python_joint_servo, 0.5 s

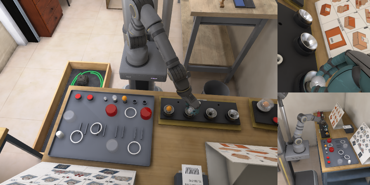R joints -19 15 16 109 14 20 -27, 436 292 951, 1 1 -100, 67 74 1, 15, tips 13 25 104, 20 53 105, 6 53 104. Torso joints 514. Base. Camera 871 110 1735, -55 -8 -83, -10 99 -3
arm.servo_j([-0.325, 0.258, 0.280, 1.908, 0.248, 0.356, -0.468])
arm.gripper.move(0.015)
arm.move_thumb(0.013, 0.025, 0.104)
arm.move_index(0.020, 0.053, 0.105)
arm.move_middle(0.006, 0.053, 0.104)
torso.move(0.514)
base.move(0.000, 0.000, 0.000)

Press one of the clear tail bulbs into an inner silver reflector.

arm.servo_j([-0.332, 0.259, 0.273, 1.894, 0.237, 0.381, -0.454])
arm.gripper.move(0.001)
arm.move_thumb(0.017, 0.055, 0.089)
arm.move_index(0.018, 0.038, 0.099)
arm.move_middle(0.005, 0.038, 0.097)
torso.move(0.512)
